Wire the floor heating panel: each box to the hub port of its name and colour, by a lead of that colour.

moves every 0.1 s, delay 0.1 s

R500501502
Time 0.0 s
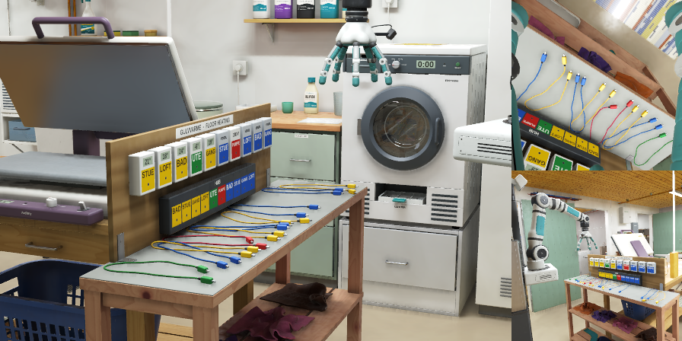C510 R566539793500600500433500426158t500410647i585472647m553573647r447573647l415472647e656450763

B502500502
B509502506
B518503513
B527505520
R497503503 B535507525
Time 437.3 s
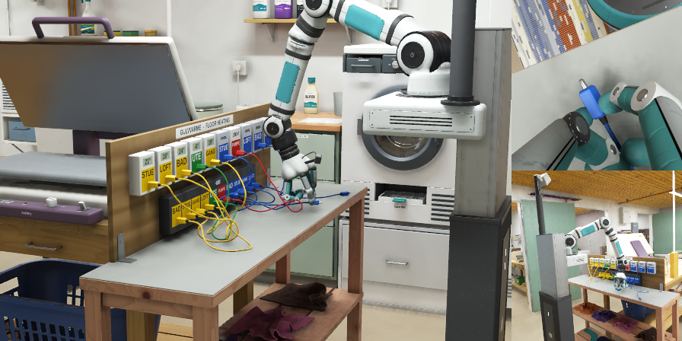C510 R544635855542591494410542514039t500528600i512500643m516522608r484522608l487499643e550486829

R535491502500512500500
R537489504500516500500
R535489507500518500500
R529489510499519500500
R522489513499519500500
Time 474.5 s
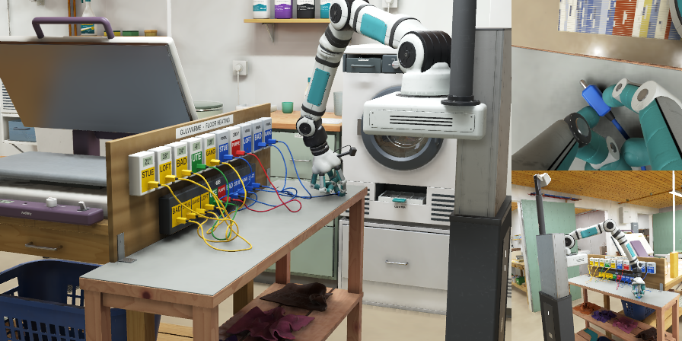C510 R568638905540591514414542471039t500528601i517499647m516522608r484522608l493501643e568496848

hold
hold
hold
hold
R502491498500506500500
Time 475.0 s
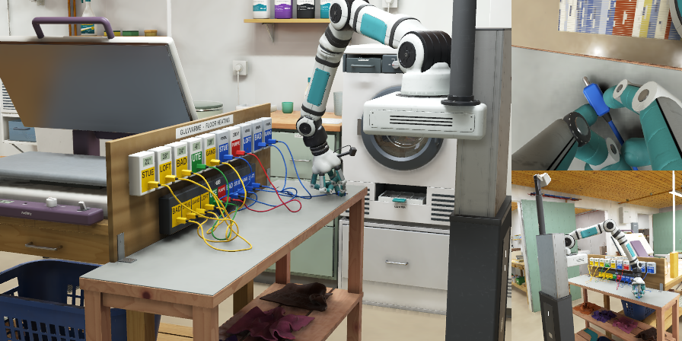C510 R568638905540591514414542471039t500528600i517500647m516522608r484522608l493498643e568496848

R503482497500513500500
R504477496500517499500
R504477494500519499500
R502479493500520499500
R501481492500520499500
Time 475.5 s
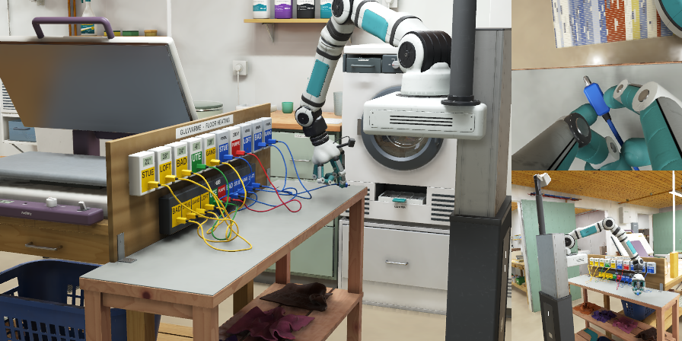C510 R569629903543590504410543491039t500528600i517500647m516522608r484522608l493498643e570491847

R500483491500519499500
R499483491500519500500
R499484490500520500500
R498485489500520499500
R497486488499519499500
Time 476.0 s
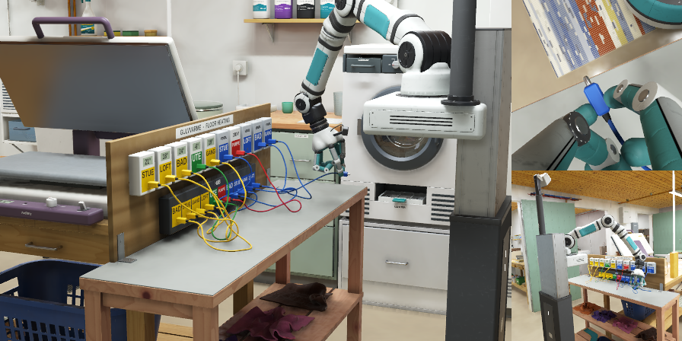C510 R569619898542590489413544523039t500528600i517500647m516522608r484522608l493498643e572486846

R496487488499519500500
R496488487499520500500
R496488486500520499500
R495489486500520499500
R494489486499520500500
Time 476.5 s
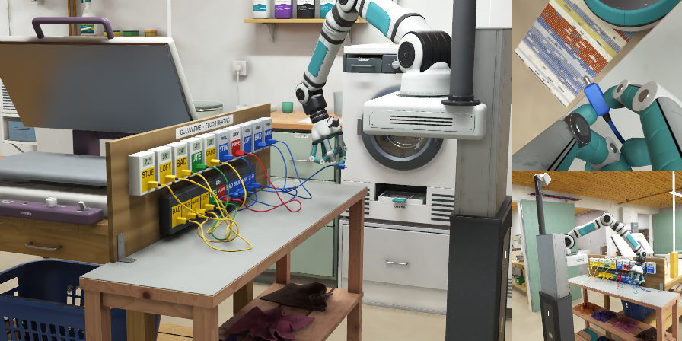C510 R566612891537589474428545553039t500528600i517500647m516522608r484522608l493498643e574483845

R494489486499519500500
R494489487499519500500
R493489486499520500500
R493490486499520500500
R492490487500520500500
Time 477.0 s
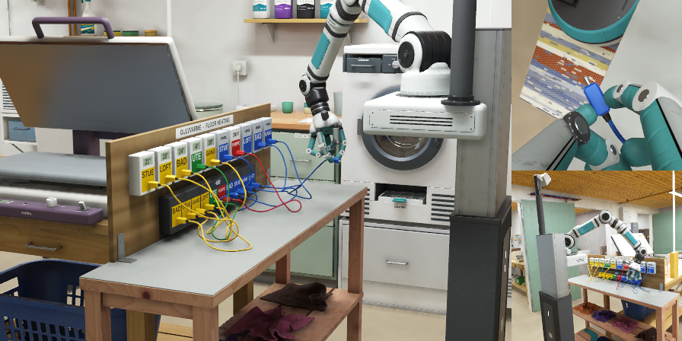C510 R562606884525589461452546574039t500528600i517500647m516522608r484522608l493498643e576478844

R492490487500519500500
R492490487499519500500
R491491487499520500500
R490492488499520500500
R490492488499519500500
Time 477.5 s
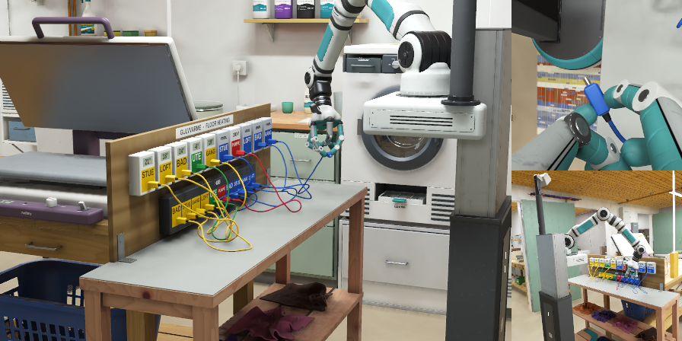C510 R557601877510588454482547586039t500528600i517500647m516522608r484522608l493498643e579473841

R490494489499519500500
R489495490499520501500
R489496490499520501500
R489497491500520500500
R488498492500520500500
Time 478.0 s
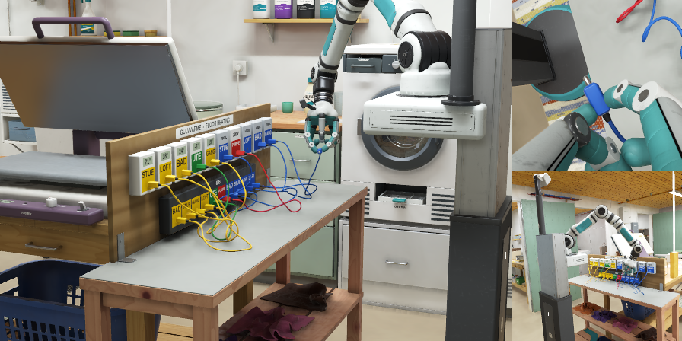C510 R550597872493587452513549586039t500528601i517500647m516522608r484522608l493498643e582468839

R487499493499519501500
R487499494499519501500
R486499494500520501500
R485499494500520501500
R485499496500519500500
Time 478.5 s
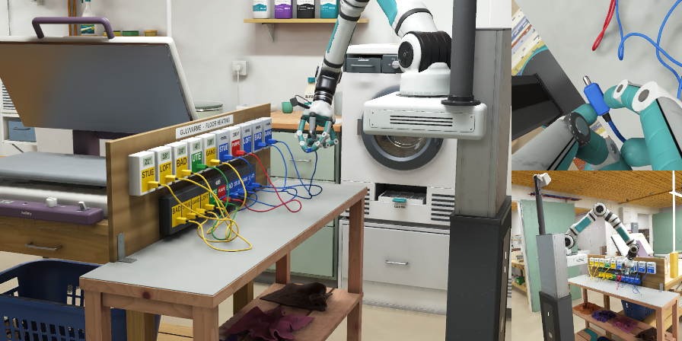C510 R542596869475587457543549575039t500528600i517500647m516522608r484522608l493498643e583464836

R485499497499519500500
R485499497499520501500
R485500498500520501500
R484500499500520501500
R483500499500519501500
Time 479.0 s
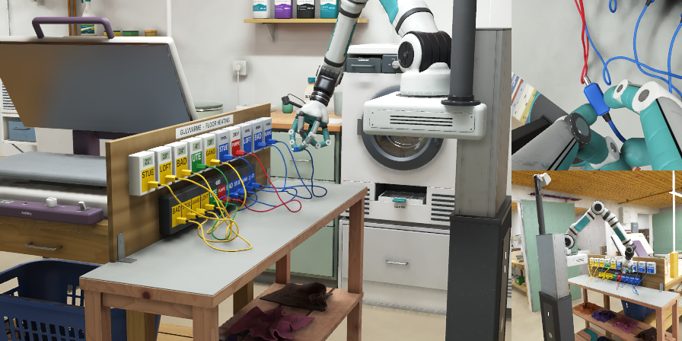C510 R533596868461586468567550555039t500528601i517500647m516522608r484522608l493498643e583461832

R483500500500519501500
R483500500500520501500
R483500501500520501500
R483500502500519501500
R483500502500519501500
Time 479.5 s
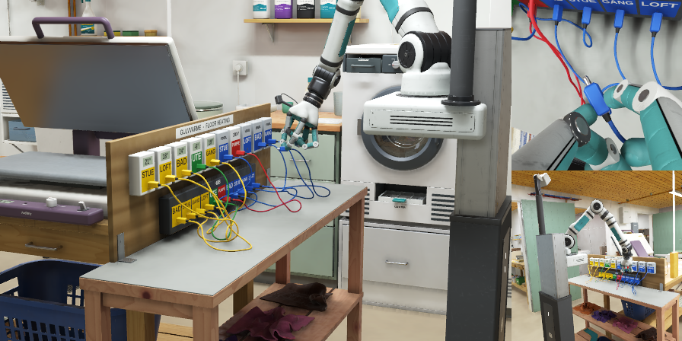C510 R523596869451586484581551527039t500528600i517500647m516522608r484522608l493498643e581458829

R482500503500520501500
R482501503501520501500
R482501504501519501500
R481500504500519501500
R481500505500520501500
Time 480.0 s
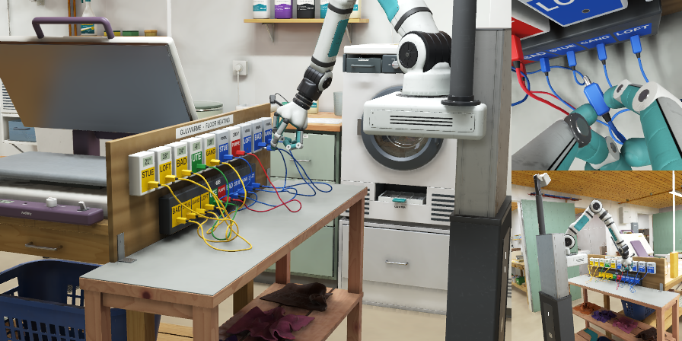C510 R513596872448585502585552497039t500528600i517500647m516522608r484522608l493498643e576457824

R481501505501520501500
R483501504501517501500
R486501503500514500500
R493501502500508500500
hold
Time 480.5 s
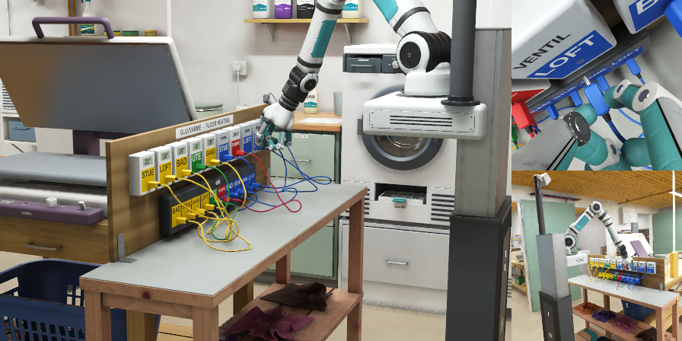C510 R504596875450585519579553469039t500528600i517500647m516522608r484522608l493498643e570458821

hold
hold
hold
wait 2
R499503500500496500500
R497506501500493499500
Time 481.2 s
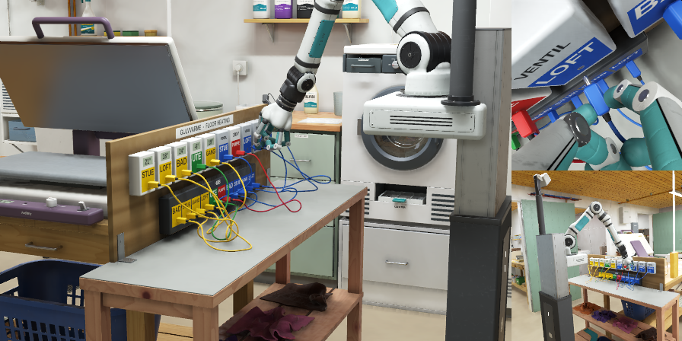C510 R503596875451585520578553468039t500528600i517500647m516522608r484522608l493498643e570458820

R496505502500495499500
R495502502
R495500501
R495500501
R495499502
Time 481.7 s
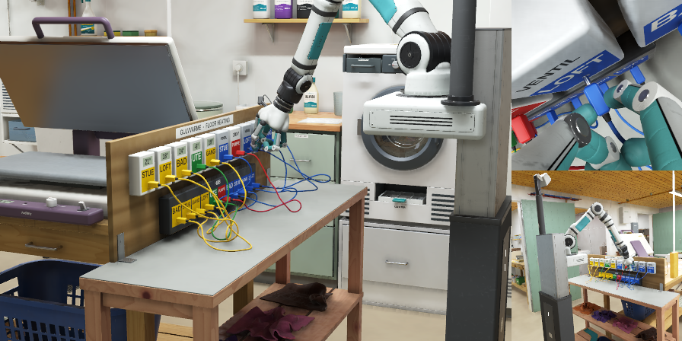C510 R501597876450585517581552473039t500528601i517500647m516522608r484522608l493498643e568460822

R494499503
R493499503
R493499502
hold
hold
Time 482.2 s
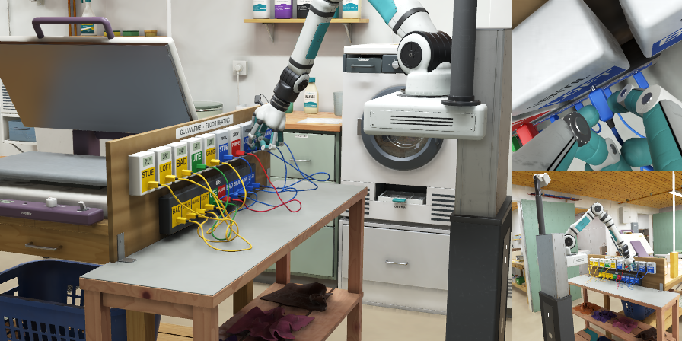C510 R498597877451585517581552473039t500528600i517506645m516522608r484522608l494499641e567461822

hold
R497501502
R495501503
R494501503
R494501503
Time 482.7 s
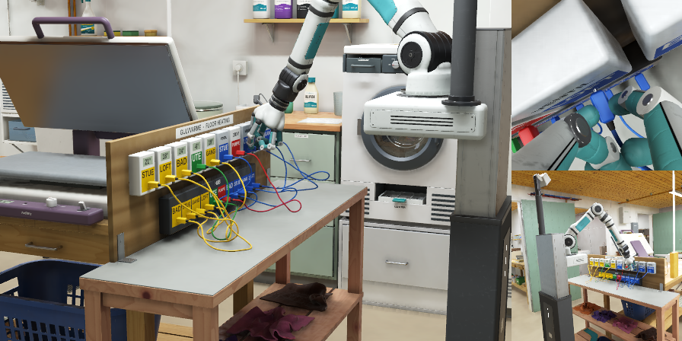C510 R497596877451585517581552473039t500528600i517507645m516522608r484522608l494500641e567461822

hold
hold
hold
Ri508497500l492497501
hold
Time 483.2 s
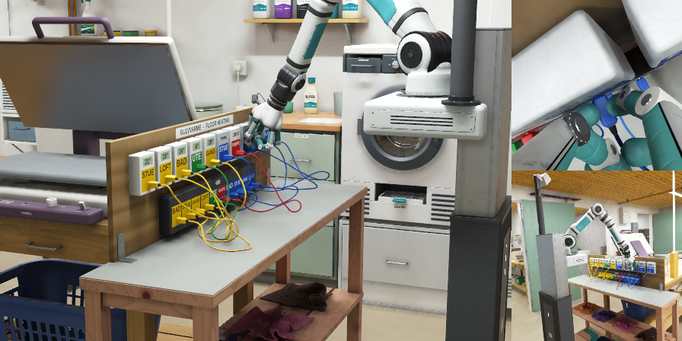C510 R496596878450585517581552473039t500528600i515506644m516522608r484522608l495498641e566461822

Ri508498500l492498500
Ri507497500l492498500
Ri502498501l491497501
Ri500499501l490496502
Ri498500501l487494505
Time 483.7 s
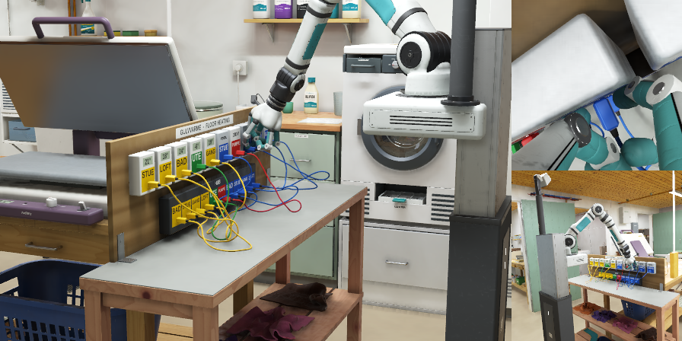C510 R495597878450585517581553473039t500528600i524502644m516522608r484522608l486496640e566462822

Ri498500500l485492507
Rl489492506
Rl495491504
Rl501491503
Rl506491502
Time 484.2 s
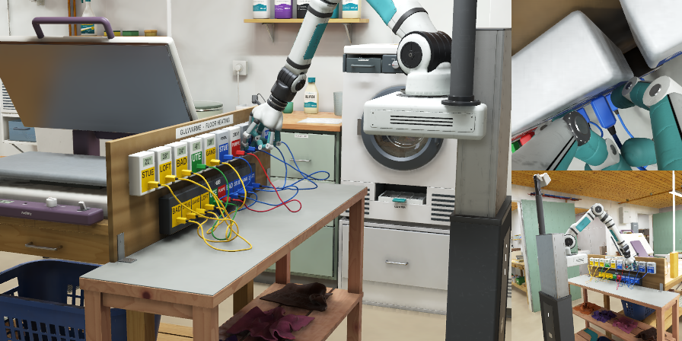C510 R496597878450585517581552473039t500528600i523502645m516522608r484522608l476494644e567461823

R500500499500500500500l509490501
R504496498l510490499
R509490495l510490498
R512483489499501501500l505493497
R512480481497501501500l497501498
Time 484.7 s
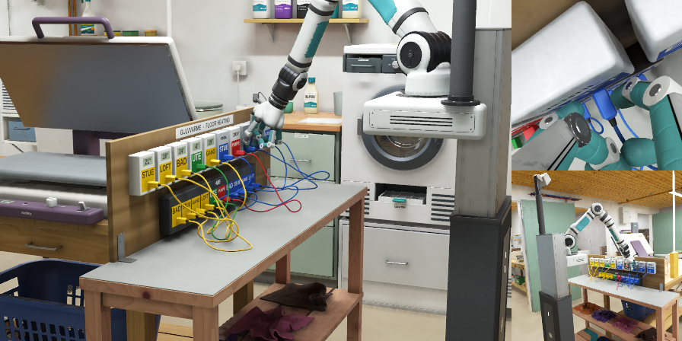C510 R498594877450585517581552473039t500528600i523502645m516522608r484522608l487487644e568459821

R505483472494502502500i498496501l494507501
R497490467491503503500i497494501l493507504
R491501468491504503500i497494501l496505504
R489509472492503503500i498496501
R491516480494502502500
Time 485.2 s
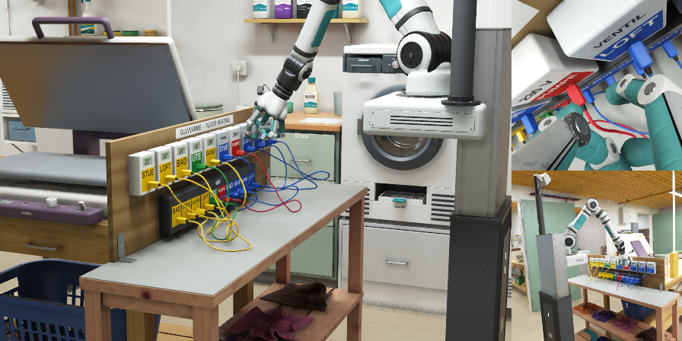C510 R498587863448585510577552464039t500528601i520497646m516522608r484522608l481492646e572452814

R493518487i500499500
R495517494499500501500i500499500
R497514497
R500508499
R501503500
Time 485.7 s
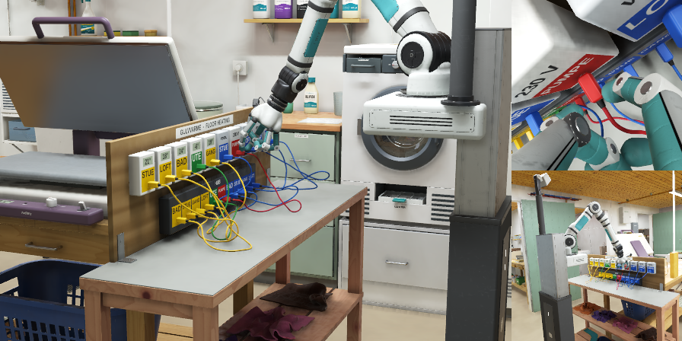C510 R494596856446584506576551459039t500528600i519494646m516522608r484522608l481493646e566457816

hold
hold
hold
hold
R501504499500501500500
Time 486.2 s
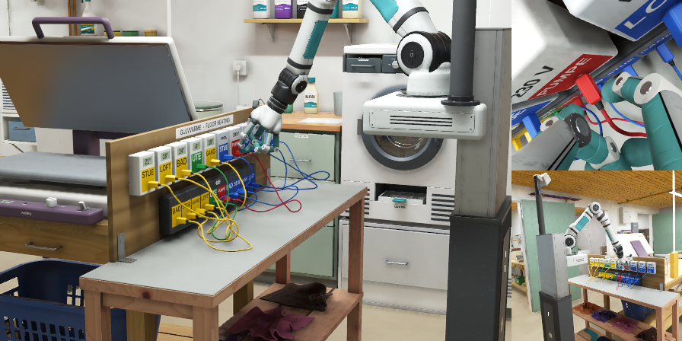C510 R494596857446584506576552459039t500528601i519494646m516522608r484522608l481493646e566457816

R502507499
R502506499
hold
hold
Ri492502500l508503500
Ri491502499l508503499
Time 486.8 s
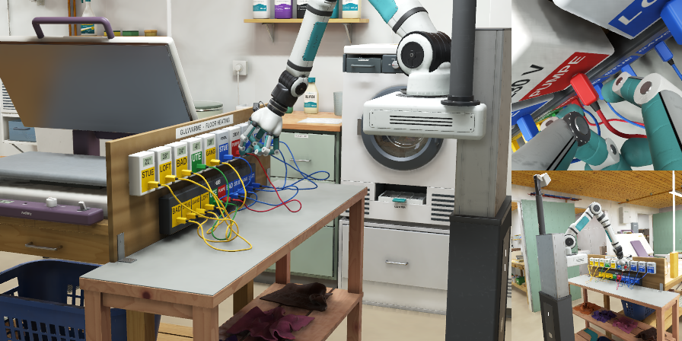C510 R494598856446584506575551459039t500528600i519494646m516522608r484522608l481493646e565458817

Ri490503498l510504498
Ri488504495l512504495
Ri488504495l512504495
Ri488503494l513503494
Ri487503493l513503493
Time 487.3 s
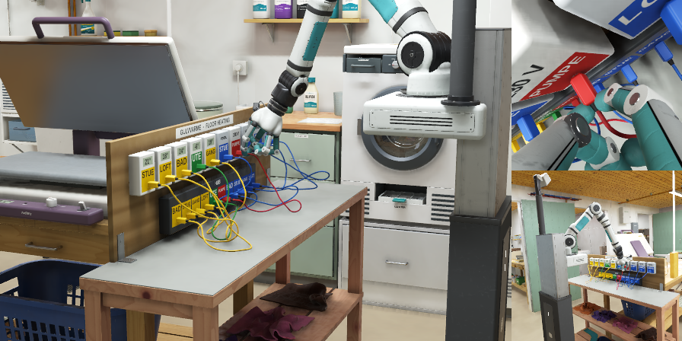C510 R494598856446584506575551459039t500528600i510498646m516522608r484522608l490498646e565458817

Rl513502493
hold
Ri488502493
hold
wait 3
R502502500
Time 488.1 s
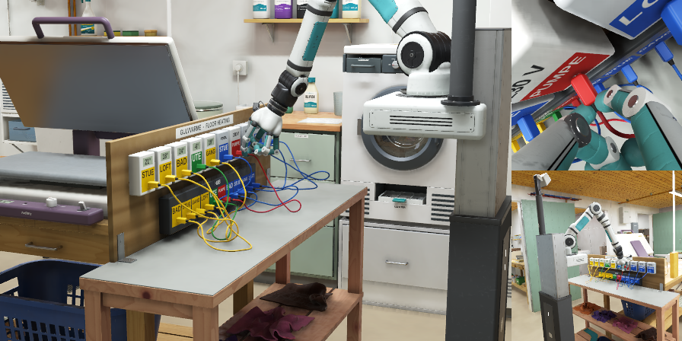C510 R494598856446584506575551459039t500528600i509498646m516522608r484522608l491499646e565458817

hold
hold
hold
R499500500
R496499500
R495499501
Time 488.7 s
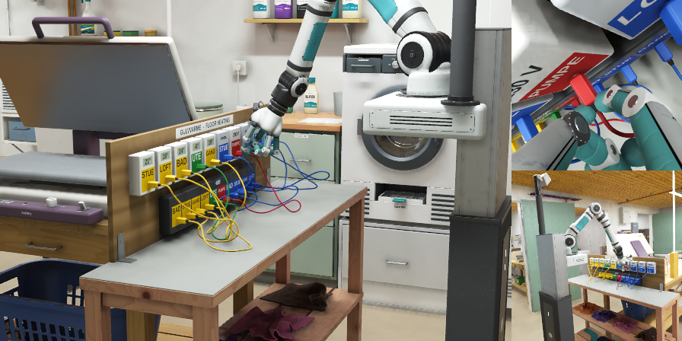C510 R494598857446584506575551459039t500528600i509499646m516522608r484522608l491499646e565458817

R494499502
R493499503
R492498503
R491498504
R491498505i488494495l512495495
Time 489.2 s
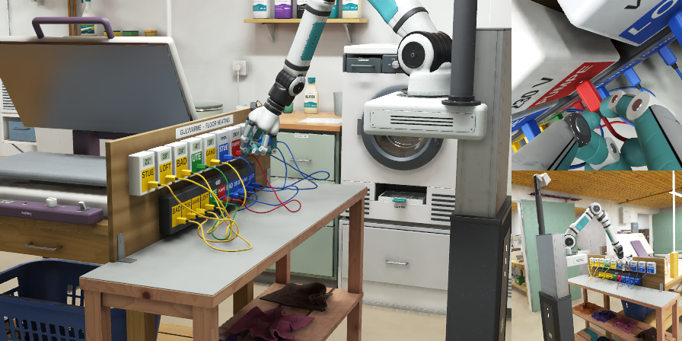C510 R492597857447584506575551459039t500528600i510505645m516522608r484522608l492505645e564459817

R492499504l511492496
Ri489490496
Ri489490497l510490497
hold
R494501503
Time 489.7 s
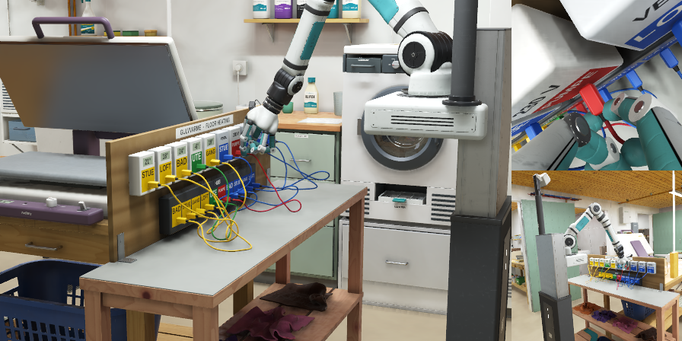C510 R491597857447584506576551459039t500528601i510508644m516522608r484522608l492508644e564459817

R498501501
R502502499
R505503498
R506503497
R504502498
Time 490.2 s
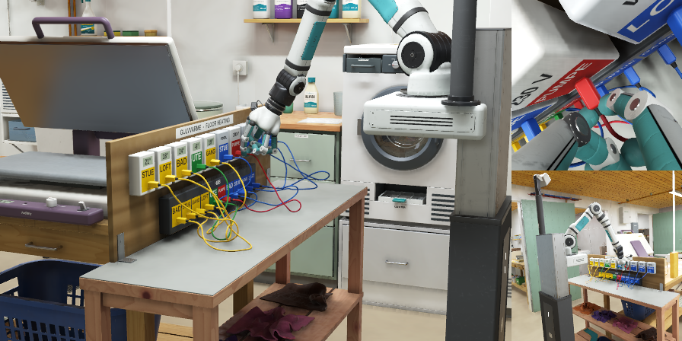C510 R493598857446584506575551459039t500528600i509502646m516522608r484522608l492501646e564458816

hold
hold
Ri508498501l492498501
hold
Ri508498501l492498501
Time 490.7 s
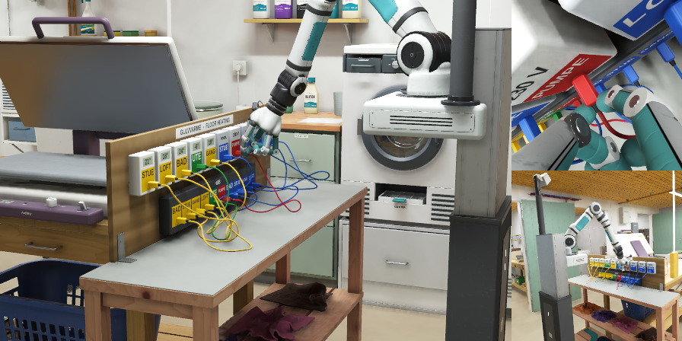C510 R493598856446584506575551459039t500528601i512499646m516522608r484522608l489499646e565458816

Ri508497500l492497500
Ri505497500l494497500
Ri502497500l497497500
hold
hold
hold
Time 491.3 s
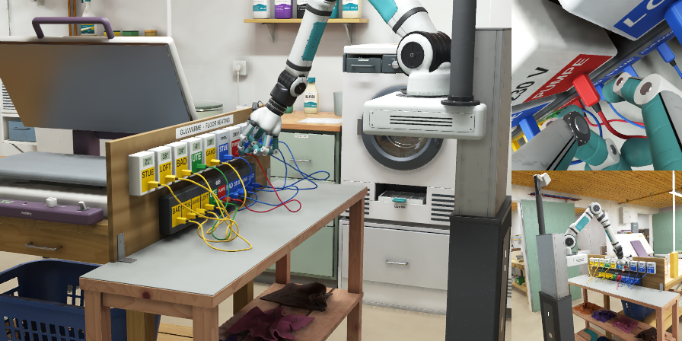C510 R493598856446584506575551459039t500528600i520494647m516522608r484522608l480494647e565458816

R508494497
R515486494
R523479491
R528476488
R534475486
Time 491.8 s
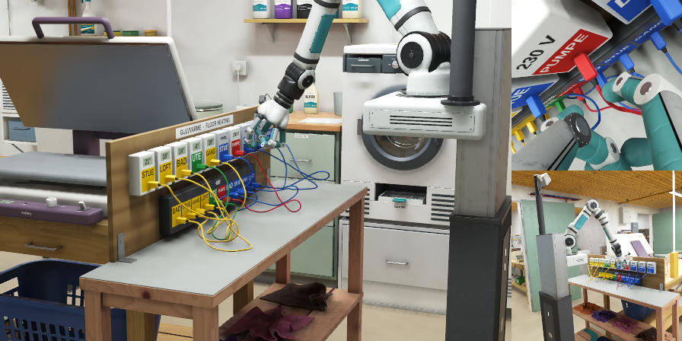C510 R500591854446584506575552459039t500528600i520494647m516522608r484522608l480494647e570453813

R537477485
R536481485
R533485486
R528490488
R522493491
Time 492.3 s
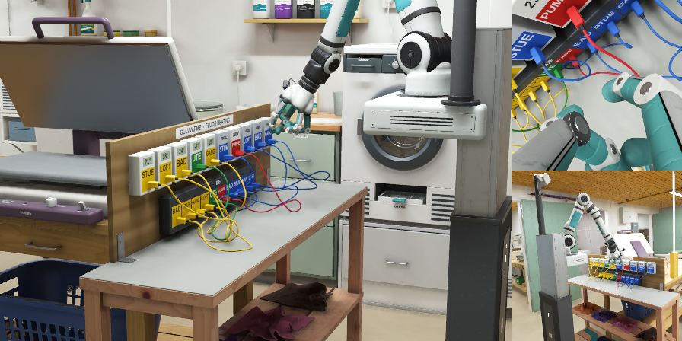C510 R518579846446584507575552459039t500528601i520494647m516522608r484522608l480494647e585442802

R513497495
hold
hold
hold
hold
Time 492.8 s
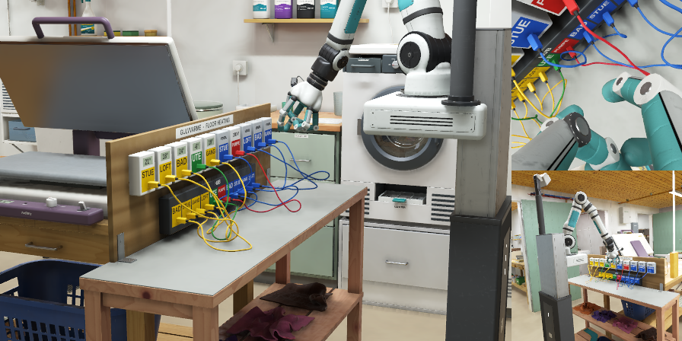C510 R522578844446584506575551459039t500528600i520494647m516522608r484522608l480494647e589439799

hold
hold
hold
hold
hold
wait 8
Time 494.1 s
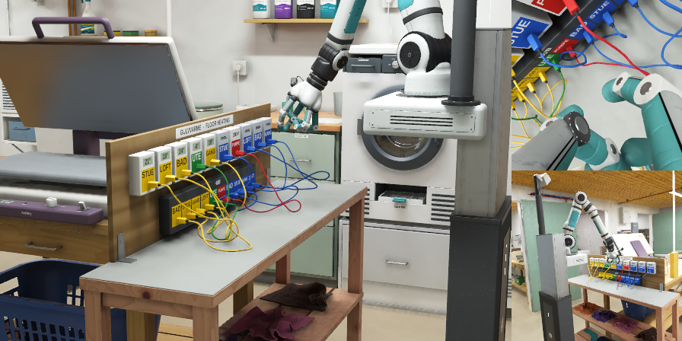C510 R522578844446584506575551459039t500528601i520494647m516522608r484522608l480494647e589439799

done
